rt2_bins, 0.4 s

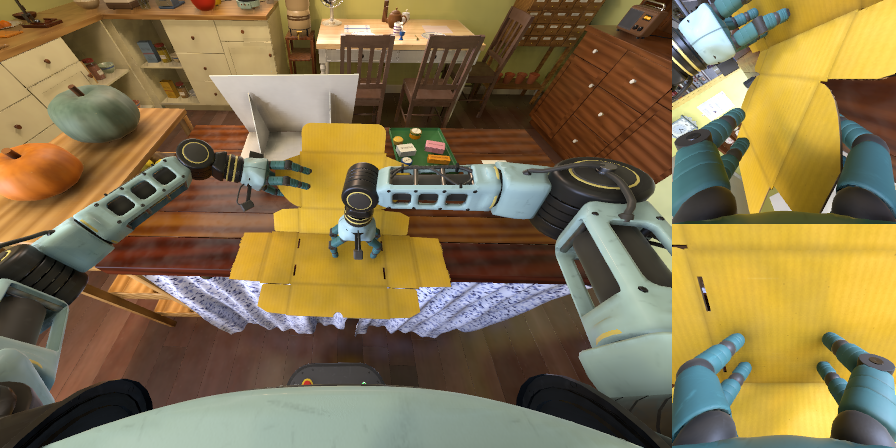R 420 -49 916, 1 0 -100, 3 100 0, 80, tips 18 -49 131, 19 48 131, -19 46 131, -19 -46 131. L 544 92 1028, 15 -88 -45, 45 46 -76, 80, tips 18 48 132, 19 -48 131, -19 -48 131, -19 48 131. Base. Head -1 54. Camera 125 1 1424, 59 -1 -81, -1 -100 0

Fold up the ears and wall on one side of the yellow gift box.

0 128 128 128 128 128 129 78 128 128 128 128 128 128 128 129 128 128 128 128 132 135 115 125 141 122 73 128 128 128 128 128 128 128 128 128 128 128 128 128 128 128 128 128
